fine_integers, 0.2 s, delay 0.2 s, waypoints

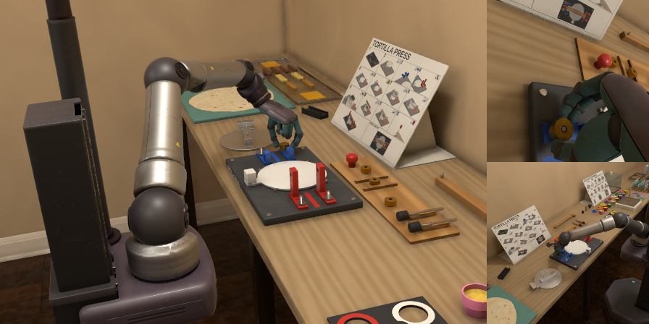R 476 485 50, -1 0 -100, 86 -51 0, 29, tips 14 24 124, 24 69 125, 7 68 125, -10 42 57, -22 41 52. Base. Camera -15 -1067 682, 21 90 -39, 96 -26 -7
47645,48516,4994,-27293,-15557,117,2910,1419,2400,12428,2397,6867,12511,652,6751,12527,-960,4187,5697,-2211,4063,5168,0,0,0

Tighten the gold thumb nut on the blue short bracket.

47479,48389,4899,-17121,-26331,122,3071,1437,2380,12421,2400,6960,12511,652,6993,12523,-1060,4189,6001,-2111,3863,5470,19,-51,-1
